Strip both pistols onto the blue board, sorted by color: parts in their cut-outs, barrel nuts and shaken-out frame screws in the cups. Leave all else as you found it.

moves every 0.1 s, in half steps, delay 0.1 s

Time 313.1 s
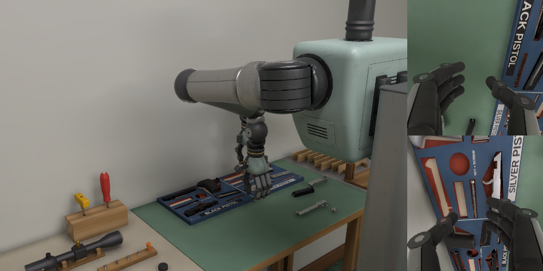C518 R544659632500600500562500422044t500464645i523526647m500525647r477526647e608550623 L544664575500600500441500581034t500527645i523475646m500475646r477475647e492559537

Rt500502500m500498500 B502482491
Rt500504499i500496499m500497499r500496499 B503468484
Rt500502500i500499500m500499500r500499500 B503456478
B504448474
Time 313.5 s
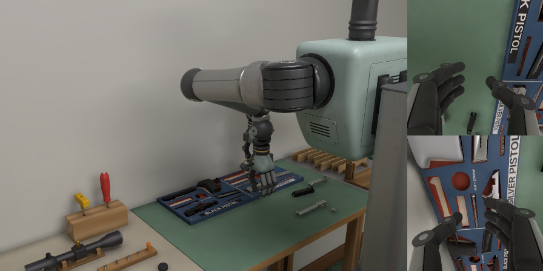C518 R551659637500600501560501420035t500470645i523523647m500523647r477523647e616550628 L550664581501600501443500582034t500527645i523475646m500475646r477475647e498559544

Rt500504499i500499500m500499500r500499500 B504443471
Rt500501500i500501500m500501500r500501500 B504443470
B504446472
Rt500502500 B504454477
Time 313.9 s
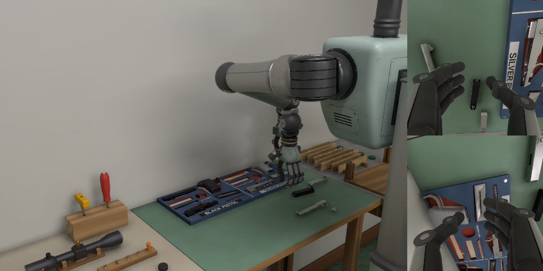C518 R588659661500600500552500415032t500473645i523522647m500522647r477522646e646550642 L581664604500600500451500587034t500527645i523475646m500475646r477475647e521559569

B503463481
B501476487
B501489493
Rt500501500
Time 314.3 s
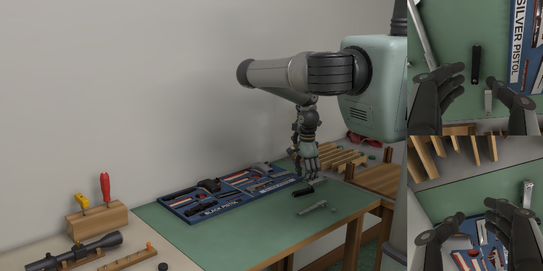C518 R607659671499600500548500412031t500474645i523523647m500523647r477523647e667550650 L598664615500600500456500590034t500527645i523475646m500475646r477475647e538559585

hold
hold
hold
hold
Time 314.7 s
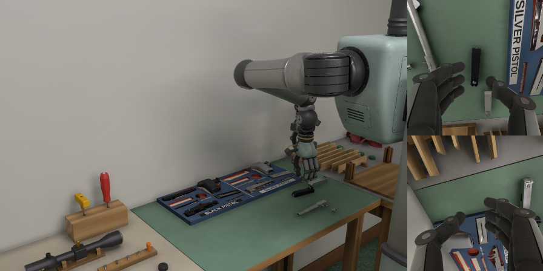C518 R605659670500600501548501412030t500475645i523523647m500523647r477523647e667550651 L596664614500600500456500590034t500527645i523475646m500475646r477475647e538559585

hold
hold
hold
hold
